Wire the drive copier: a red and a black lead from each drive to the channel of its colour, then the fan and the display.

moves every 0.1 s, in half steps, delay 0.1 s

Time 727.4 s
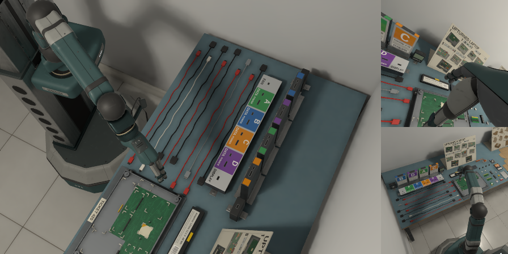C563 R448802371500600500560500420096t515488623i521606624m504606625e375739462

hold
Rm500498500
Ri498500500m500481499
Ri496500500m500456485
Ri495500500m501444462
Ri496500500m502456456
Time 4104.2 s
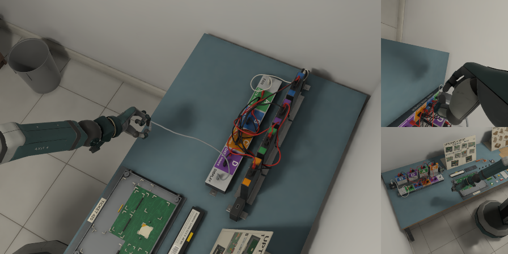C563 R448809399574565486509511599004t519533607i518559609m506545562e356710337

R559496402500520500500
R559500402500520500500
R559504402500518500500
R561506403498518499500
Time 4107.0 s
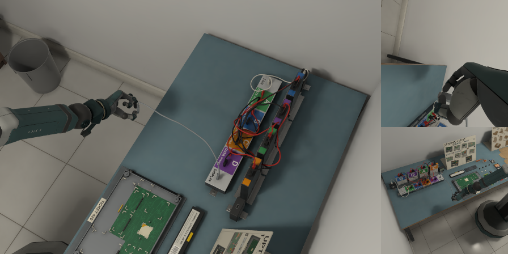C563 R433812423576565496496512599004t518533607i518559609m506545562e348715350

hold
hold
hold
hold
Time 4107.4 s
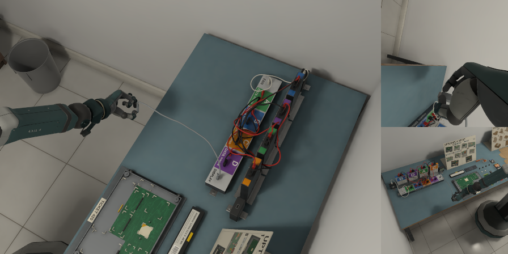C563 R433812423576565495496512599004t518533607i518559609m506545562e348715350

hold
hold
R500498500
R500490500e500490500
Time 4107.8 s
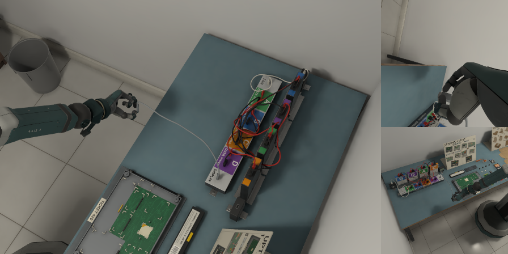C563 R433812423576565495496512599004t518533607i518559609m506545562e348715350

R500474500e500474500
R500458500e499460498
R500448500e498452497
R500448500e498452497
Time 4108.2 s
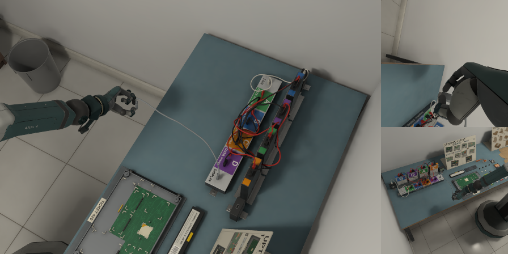C563 R433803423576565495496511599004t518533607i518559609m506545562e348707350

R500458500e500456500
R499460498e500458500
R500460500e500458500
R500466500e502464503
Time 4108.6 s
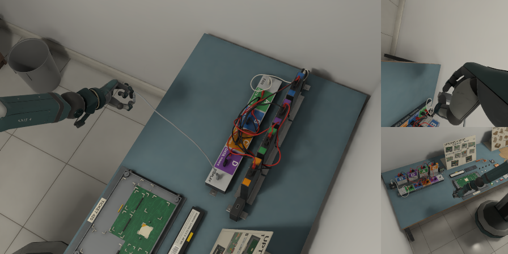C563 R433794423576565495496512599004t518533607i518559609m506545562e348698350

R500482500e505476504
hold
hold
hold
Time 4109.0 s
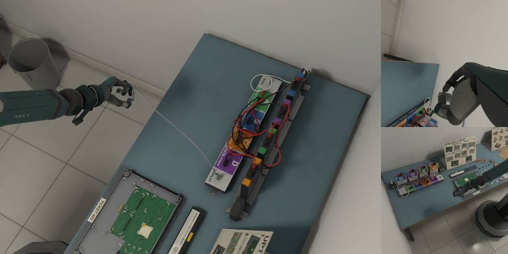C563 R433792423576565495496512599004t518533607i518559609m506545562e348695350

hold
R506502485500502500500
R512506470501506502500
R516510455501508502500
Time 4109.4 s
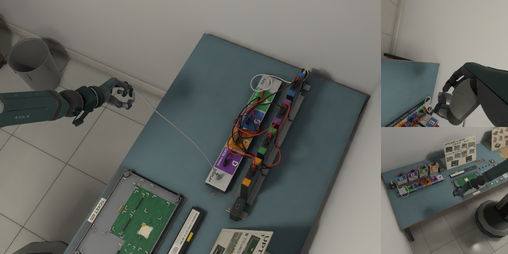C563 R434793420576565494498511599004t518533607i518559609m506545562e349695349

R520514441501510502500
R526522426500512500500
R530530418500514500500
R533536411500516500500
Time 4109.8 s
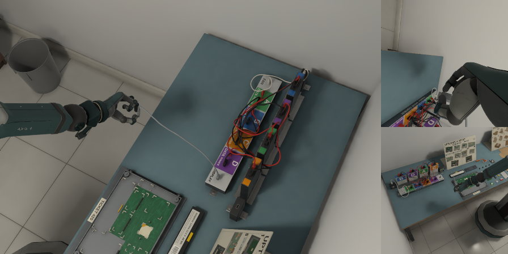C563 R439797405575565488507511599004t518533607i518559609m506545562e352694345

R533540411500516500500
R532546414498514501500
R531550415498514501500
R531552415499514498500
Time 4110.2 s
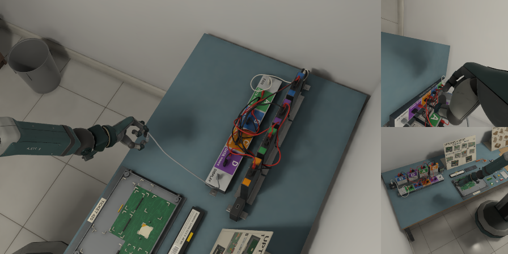C563 R446807387572566480517511598004t518533607i518559609m506545562e359697340

R527550424498512497500
R518534451
hold
R499500496
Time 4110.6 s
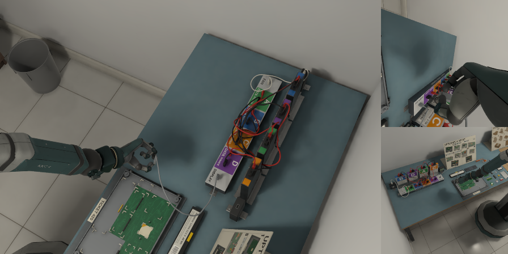C563 R449814376572565475523512597004t518533607i518559609m506545562e363702337

R499498498
hold
hold
hold
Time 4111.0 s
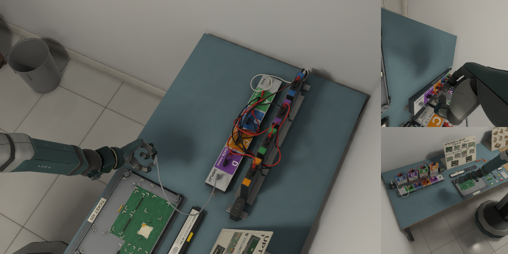C563 R449814376572565475523512597004t518533607i518559609m506545562e363701337

B501500500
B507500500
B517500500
B529500501
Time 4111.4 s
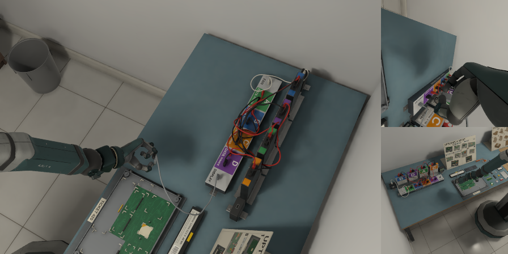C563 R451814378572565475523512597004t518533607i518559609m506545562e365701340

B540500501
B549500501
B556500500
B562500501
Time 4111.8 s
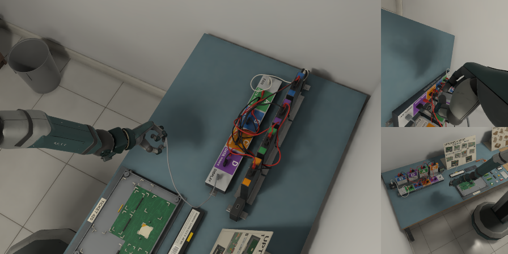C563 R460814397572565475522512597004t518533607i518559609m506545562e374701357

B566500501
B568500501
B566500500
B563500501
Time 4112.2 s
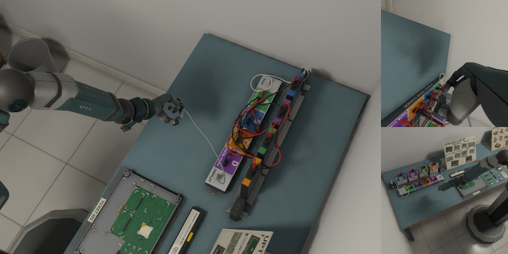C563 R473814422572565475522512597004t518533607i518559609m506545562e387701383

B559500501
B553500501
B544500500
B533500500
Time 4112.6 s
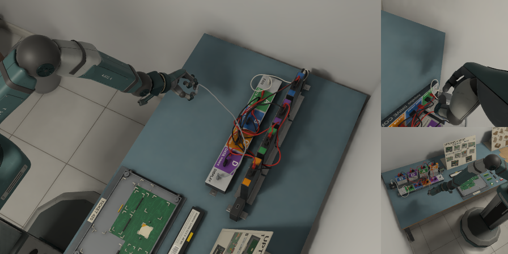C563 R484814443572565475522512597004t518533607i518559609m506545562e398701403

B523500500
B511500500
hold
hold
